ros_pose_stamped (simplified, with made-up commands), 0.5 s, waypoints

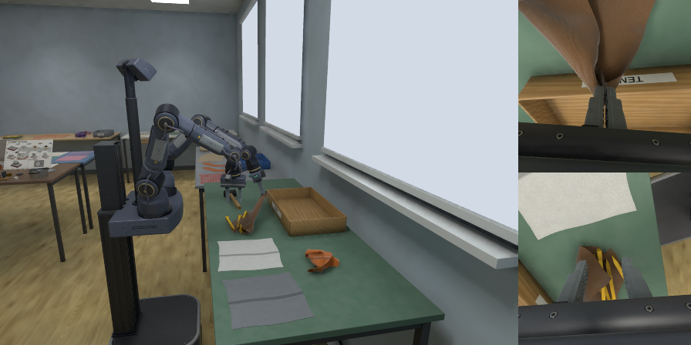R 433 -248 202, 2 10 -99, -97 24 0, 42. L 606 -47 170, 33 -5 -94, 18 98 1, 2. Base. Camera 312 -1622 688, 17 95 -25, 99 -17 0
right_pose: {position: {x: 0.4330, y: -0.2479, z: 0.2016}, orientation: {x: -0.615, y: 0.786, z: 0.033, w: 0.040}}
right_gripper: {position: 0.0419}
left_pose: {position: {x: 0.6061, y: -0.0472, z: 0.1703}, orientation: {x: 0.089, y: 0.982, z: -0.013, w: 0.169}}
left_gripper: {position: 0.0024}
base: {forward: 0.0000, left: 0.0000, turn_left: 0.000}

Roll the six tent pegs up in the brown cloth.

right_pose: {position: {x: 0.4331, y: -0.2478, z: 0.2016}, orientation: {x: -0.615, y: 0.786, z: 0.033, w: 0.040}}
left_pose: {position: {x: 0.5918, y: -0.0484, z: 0.1917}, orientation: {x: 0.079, y: 0.979, z: -0.013, w: 0.187}}
left_gripper: {position: 0.0055}
base: {forward: 0.0000, left: -0.0001, turn_left: 0.000}
